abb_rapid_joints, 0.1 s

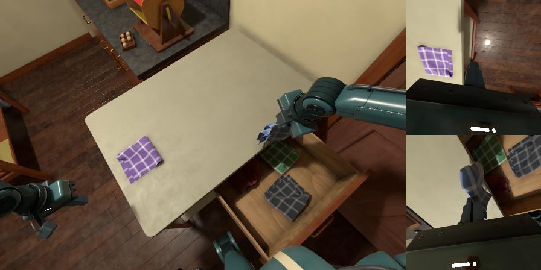R joints 26 113 -47 120 90 -50 -53, 336 -491 981, 26 -8 -96, -92 29 -27, 3. L joints 74 36 -76 93 83 -87 50, 490 124 957, 0 -17 -99, 10 98 -17, 0. Torso joints 431. Base. Camera 209 -175 1505, 41 -17 -90, -56 -83 -9
T_ROB_R: MoveAbsJ [26.2,113.5,-47.1,120.2,90.0,-50.5,-53.3], vmax, fine, tool0;
T_ROB_R: g_MoveTo 2.5;
T_ROB_L: MoveAbsJ [74.1,35.6,-76.0,93.1,83.0,-87.3,49.8], vmax, fine, tool0;
T_ROB_L: g_MoveTo 0.0;
Set_torso [431.4];
Set_base [0.0,0.0,0.0];

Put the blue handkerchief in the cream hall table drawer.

T_ROB_R: MoveAbsJ [27.0,117.3,-51.7,119.6,90.7,-47.4,-48.0], vmax, fine, tool0;
T_ROB_R: g_MoveTo 0.0;
Set_base [-0.1,0.0,0.0];
